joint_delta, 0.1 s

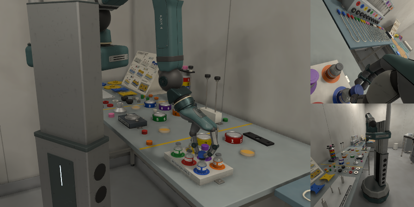R joints 102 56 119 -34 -6, -28 -481 87, -7 -2 -100, -11 -99 3, 18, tips 15 30 124, 24 63 125, 7 63 125. Torso joints 848. Base. Camera -742 -731 444, 83 48 -27, 51 -86 1

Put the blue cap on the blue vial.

R500507496496499485t501509498i499495498m500496499 B500500500
